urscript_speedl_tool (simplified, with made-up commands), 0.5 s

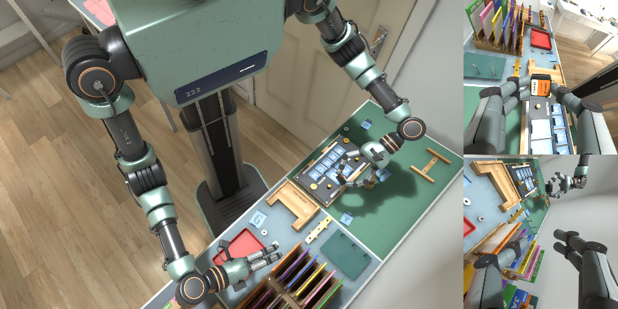R 23 846 163, 82 39 42, 43 -90 -1, 41, tips 0 -30 145, 12 28 147, -12 28 147. L 280 902 410, -75 55 -37, -57 -26 78, 27, tips 0 22 145, 12 -22 146, -12 -22 147. Base. Camera 1069, -8 87 49, 100 10 0

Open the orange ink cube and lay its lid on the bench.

right: speedl(in_tool([-0.024, 0.048, 0.085, -0.50, 0.10, 0.08]), a=5)
right: rq_move(171)
right: set_thumb([0.000, 0.000, 0.000])
right: set_index([0.000, 0.000, 0.000])
right: set_middle([0.000, 0.000, 0.000])
left: speedl(in_tool([0.193, -0.074, 0.138, -0.15, 0.55, 0.06]), a=5)
left: rq_move(230)
left: set_thumb([0.000, 0.000, 0.000])
left: set_index([0.000, 0.000, 0.000])
left: set_middle([0.000, 0.000, 0.000])
set_base([0.000, 0.000, 0.000])
